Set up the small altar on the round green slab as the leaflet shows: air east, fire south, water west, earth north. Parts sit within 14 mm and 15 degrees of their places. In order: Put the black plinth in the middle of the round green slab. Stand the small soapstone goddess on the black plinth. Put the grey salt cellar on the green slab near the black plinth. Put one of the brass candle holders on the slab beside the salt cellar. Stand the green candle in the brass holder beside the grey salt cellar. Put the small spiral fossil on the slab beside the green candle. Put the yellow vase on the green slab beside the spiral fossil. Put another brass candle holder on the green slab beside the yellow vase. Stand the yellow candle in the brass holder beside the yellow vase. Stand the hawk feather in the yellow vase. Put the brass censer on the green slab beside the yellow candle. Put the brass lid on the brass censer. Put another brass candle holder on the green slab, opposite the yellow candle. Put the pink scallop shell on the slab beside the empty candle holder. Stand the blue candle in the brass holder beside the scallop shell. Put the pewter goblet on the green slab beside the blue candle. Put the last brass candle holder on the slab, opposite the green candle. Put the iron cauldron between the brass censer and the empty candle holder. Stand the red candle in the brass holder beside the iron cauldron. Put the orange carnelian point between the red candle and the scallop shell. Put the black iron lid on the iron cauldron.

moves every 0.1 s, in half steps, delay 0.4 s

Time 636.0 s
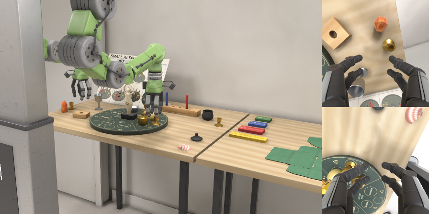C515 R496616641500600501483501402029t518477646i518523646m482522647r482477647e455561575 L393622741500600500436500577060t518538646i518462647m482462646r482538646e374552666

R570518396498432497500
R561514392499436498500
R553512397499440498500
R538512421498454497500e508492489
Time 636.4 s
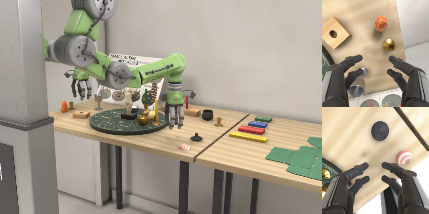C515 R516623624500600501531501405029t518477646i518523646m482522647r482477647e458561572 L393622741500600500436500577060t518538646i518462647m482462646r482538646e374552666

R523510451498472497500e506494494
R511506478499486498500e505498497
R502502492e503500501
Re501500502
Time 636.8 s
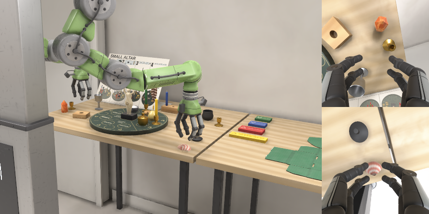C515 R529626602500600502571501430029t518477646i518523646m482523647r482477647e460559568 L393622741500600500436500577060t518538646i518462647m482462646r482538646e374552666

R499498498
hold
hold
hold
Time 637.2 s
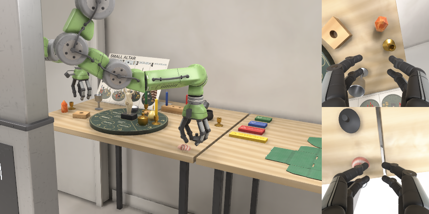C515 R533628595501600501580500440029t518477646i518523646m482523647r482477647e460559567 L394622741500600500436500577060t518538646i518462647m482462646r482538646e374551666

L497498499
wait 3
B500504501
B500515502
B501527503
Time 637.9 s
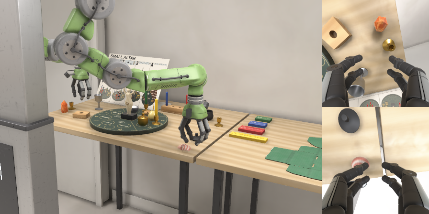C515 R533628595501600501580500440029t518477646i518523646m482523647r482477647e460559567 L393621741500600500436500577060t518538646i518462647m482462646r482538646e374551666

B501531504
B501525504
hold
hold
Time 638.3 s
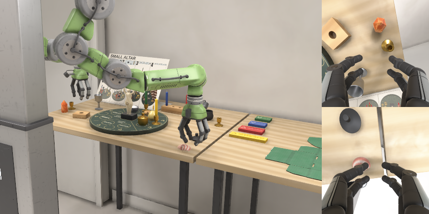C515 R530629597500600502580501440029t518477646i518523646m482523647r482477647e455558570 L391621742499600501435499576060t518538646i518462647m482462646r482538646e369551669

hold
hold
hold
hold
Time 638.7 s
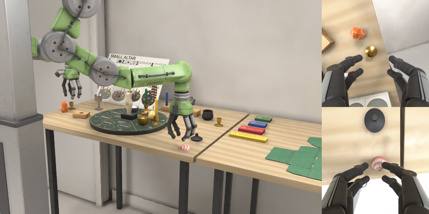C515 R520627605502600501581499441029t518477646i518523646m482523647r482477647e450559574 L378623749501600499435501576060t518538646i518462647m482462646r482538646e362551672

hold
hold
hold
hold
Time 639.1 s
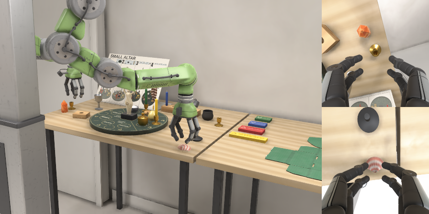C515 R524629602500600502581501441029t518477646i518523646m482523647r482477647e450558574 L383621746499600501435499576060t518538646i518462647m482462646r482538646e363551672

L509524491t500499500i500501500m500501500r500499500
L509554488t500493500i500507500m500507500r500493500
L504568491t500488500i500512500m500512500r500488500
L501560497t500488500i500512500m500512500r500488500
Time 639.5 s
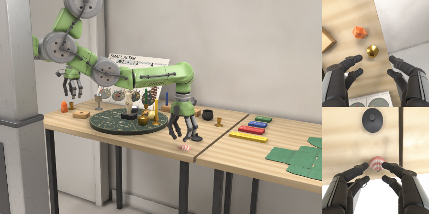C515 R522628604501600501581500441029t518477646i518523646m482523647r482477647e450559574 L380622748500600500435500576060t518538646i518462647m482462646r482538646e363551672

L500536500t500488500i500512500m500512500r500488500
Lt500489500i500512500m500511500r500488500
Lt500489500i500512500m500511500r500488500
Lt500495500i500505500m500505500r500495500
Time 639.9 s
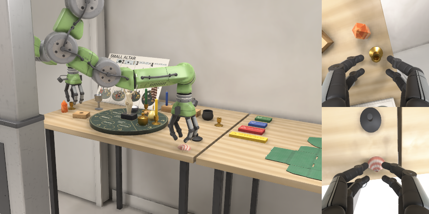C515 R522628603501600501581500441029t518477646i518523646m482523647r482477647e450559574 L382632746500600500435500576043t518529646i518470647m482470646r482530646e364554673

Lt500495498i500508497m500508497r500492497
Lt500490496i500516493m500515494r500486494
Lt500484492i500524488m500522489r500478489
Lt500484493
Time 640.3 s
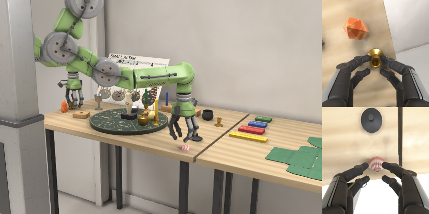C515 R522628603501600501581500441029t518477646i518523646m482523647r482477647e450559574 L383636746500600500435500576016t518516647i518484647m482483646r482516647e364554673

Lt500483493i500524489m500515493r500485493
hold
Ri500501500r500499500
Rt500492503i500508503m500507502r500492502 Lt500483492
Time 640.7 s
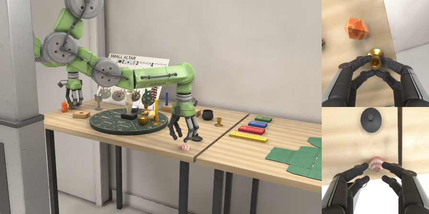C515 R522628603501600501581500441029t518477646i518523646m482523647r482477647e450559574 L383636746500600500435500576011t518514646i518487645m482494642r482506642e364554673

Rt500477505i500524505m500523504r500476504 Li500525488m500515492r500484492
Rt500462502i500540502m500540502r500460502
Rt500460498i500541498m500541498r500459498
Rt500474496i500528496m500528496r500472496
Rt500487496
